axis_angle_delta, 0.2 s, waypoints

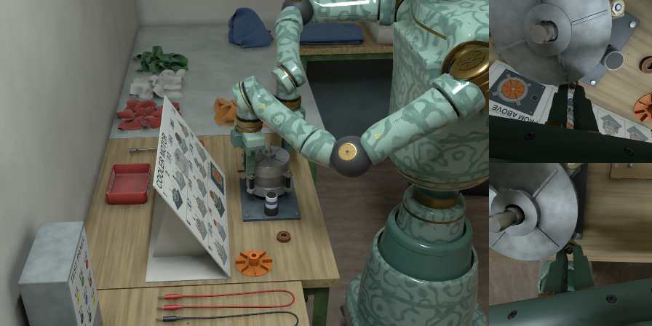R 432 -26 118, 0 1 -100, 24 -97 -1, 9. L 542 72 119, 2 -1 -100, -24 97 -1, 9. Base. Camera 634 1358 946, -5 -84 -53, -100 7 -1

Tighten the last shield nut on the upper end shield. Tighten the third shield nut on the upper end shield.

right position: 0.1 0.0 0.0; rotation: 0.04 0.10 0.99 0.5; gripper: 0.6
left position: -0.1 0.1 -0.1; rotation: 0.01 0.07 1.00 0.6; gripper: 0.6
base: 0.0 0.0 0.0
